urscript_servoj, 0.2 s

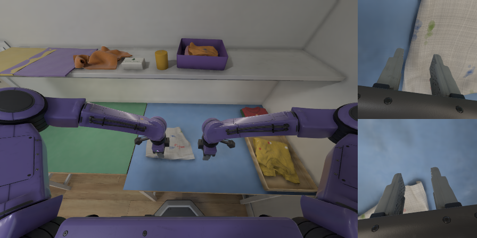R joints 112 42 54 126 -66 -76 11, 382 -133 84, 0 -1 -100, -100 3 0, 42. L joints 115 29 52 119 -63 -68 7, 398 89 77, 0 -1 -100, 100 -2 1, 42. Torso joints 709. Base. Head 0 50. Camera 127 0 661, 64 0 -77, 0 -100 0
servoj([1.9619, 0.7265, 0.9502, 2.1908, -1.1494, -1.3332, 0.1977]) # right
rq_move(141) # right
servoj([2.0024, 0.5095, 0.9051, 2.0743, -1.1017, -1.1837, 0.1261]) # left
rq_move(140) # left
set_torso([0.709])
set_base([0.000, 0.000, 0.0000])
set_head([-0.0001, 0.8734])

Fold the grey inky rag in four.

servoj([1.9093, 0.5877, 0.9969, 2.1280, -1.1593, -1.3046, 0.2540]) # right
servoj([2.0281, 0.6789, 0.8392, 2.1169, -1.1397, -1.2120, 0.0331]) # left
set_base([0.000, 0.000, 0.0003])
